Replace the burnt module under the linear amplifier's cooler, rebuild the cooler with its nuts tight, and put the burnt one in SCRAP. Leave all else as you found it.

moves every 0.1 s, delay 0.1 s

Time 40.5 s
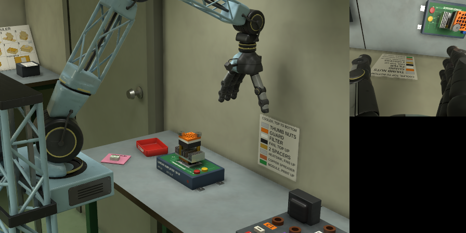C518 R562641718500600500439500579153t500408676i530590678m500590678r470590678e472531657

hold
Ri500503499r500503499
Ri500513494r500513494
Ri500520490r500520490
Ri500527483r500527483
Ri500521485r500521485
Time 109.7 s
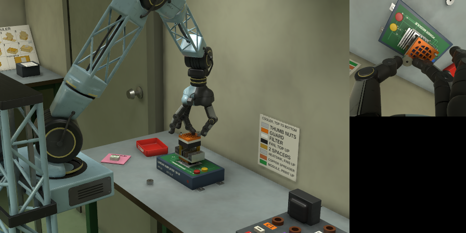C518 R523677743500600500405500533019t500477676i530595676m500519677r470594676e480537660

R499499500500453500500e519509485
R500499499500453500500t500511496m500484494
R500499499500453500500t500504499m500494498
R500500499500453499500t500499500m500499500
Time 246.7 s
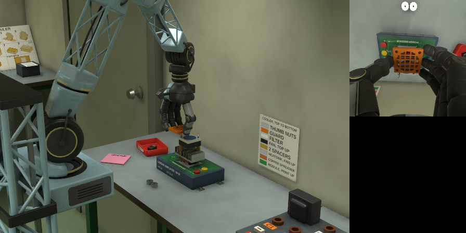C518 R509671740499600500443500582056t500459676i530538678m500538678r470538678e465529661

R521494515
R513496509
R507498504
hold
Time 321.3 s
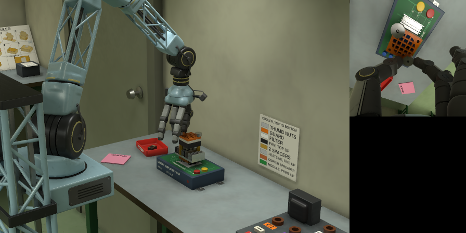C518 R507676746500600500444500417021t500477676i530596676m500521678r470596676e436531692

R500500500500505500500m500501500
Rt500498500m500501500
Rt500494500i500505497m500505500r500505497
Rt500493500i500516491r500516491
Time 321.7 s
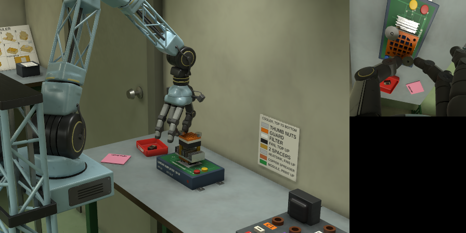C518 R507676746500600500436500423026t500475676i530597676m500524678r470597675e435532694

Rt500496500i500517490r500519489
R500500499500499500500i500516490m500501500r500519488
R500500500500490500500i500514490r500513490
R500500500500479500500i500511492r500508493
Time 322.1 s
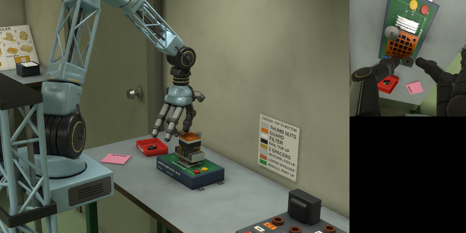C518 R506676746500600500441500419033t500471676i530618663m500527678r470619662e435532693

R501500499500468500500r500505496
R500499500500459500500i500503497
R500499500500455500500
R500500500500455500500i500503497
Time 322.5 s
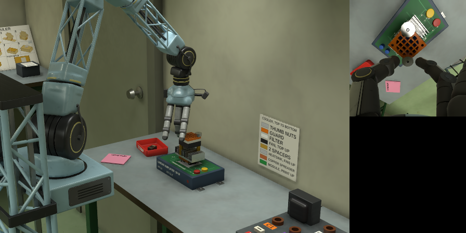C518 R507676745500600500495500400033t500471676i530622660m500527678r470624657e440531689

R501500500501455500500
R501499500501455500500
R500499500500455500500r500500499
R500500500500455499500
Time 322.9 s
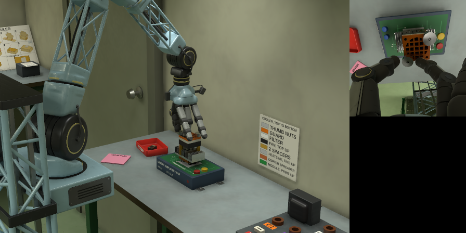C518 R507676745500600500552500415033t500471676i530622659m500527678r470624658e443530686

R500500500500455500500r500501499
R500499499500455500500
R500500500500455500500
R499500500500455500500
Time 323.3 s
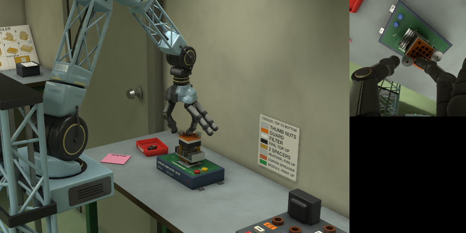C518 R507676746500600500597500476033t500471676i530622659m500527678r470625656e448529681

R500500500500455500500
R500500500500455500500
R500500500500455500500
R500500500500455500500
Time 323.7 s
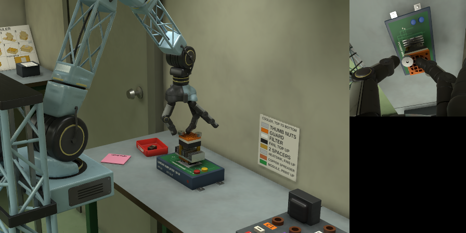C518 R507676746500600500593500536033t500471676i530622659m500527678r470625657e452529679

R500500500500455500500
R500500500500455500500
R500500500500455500500
R500500500500455500500
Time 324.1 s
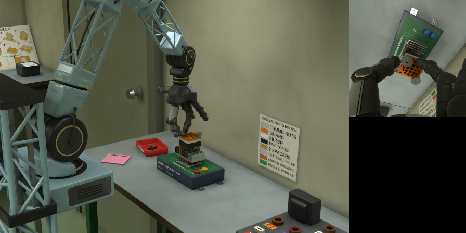C518 R507676746500600500549500587033t500471676i530622659m500527678r470625657e456529675

R500500500500455500500
R500499500500455500500e514502489
R500499499500455500500
R500500499500455500500
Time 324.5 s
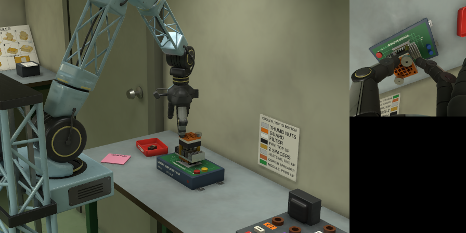C518 R507676746500600500474500597033t500471676i530622659m500527678r470625657e463530670

R499500500500455500500
R499500500499455500500
R500500499499454500500
R501500500500453500500
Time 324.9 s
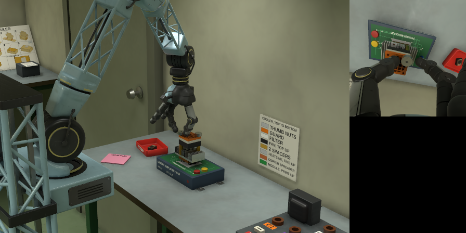C518 R506676746500600500418500557033t500471676i530622659m500527678r470625657e468532666

R501500500500453500500
R500500499500453500500
R500500500500453500500
R500500500500453500500
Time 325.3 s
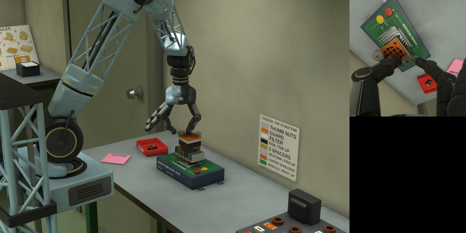C518 R507676745500600500401500488033t500471676i530622659m500527678r470625657e475534661

R500500500500453500500
R500500499500453500500t500502500i500503498m500499500
R500500499500459500500t500505500m500495500
R500501500500468500500t500506500
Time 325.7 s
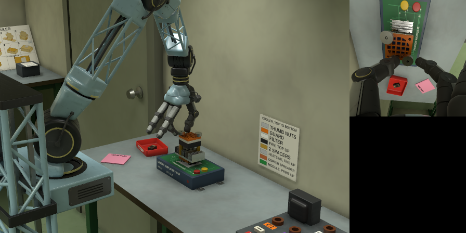C518 R507676745500600500426500433032t500471676i530623658m500527678r470625657e481536657

R500501500500480500500t500506500m500495500
R500500500t500506500m500495500
R499499500500508500500t500502500m500495500
R499499500500521500500t500506498i500498502m500492497r500498502
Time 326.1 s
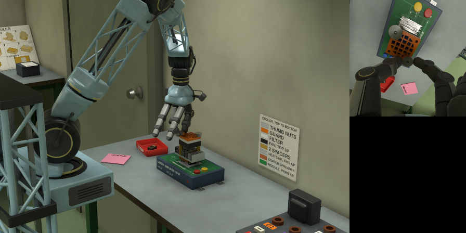C518 R507676745500600500444500417022t500477677i530624657m500521679r470625657e485538654

R499500500500532500500t500513495i500494505m500482492r500493506
R500500500500541500500t500520491i500493506m500472486r500493506
R500499500500546500500i500492506m500473487r500492506
R500499500501547500500t500520492i500492506m500472488r500492506
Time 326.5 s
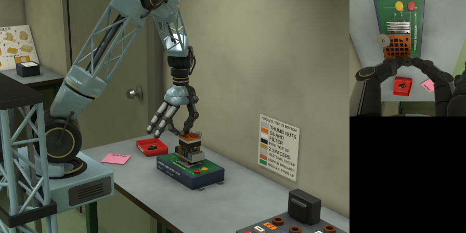C518 R507676745500600500406500465018t500478676i530618663m500519677r470618663e477535659

R500499500501547500500i500492506r500492506
R499499500500547500500i500492505r500492505
R499499500500547501500i500492505r500492505
R500499500500547501500i500492505r500492505
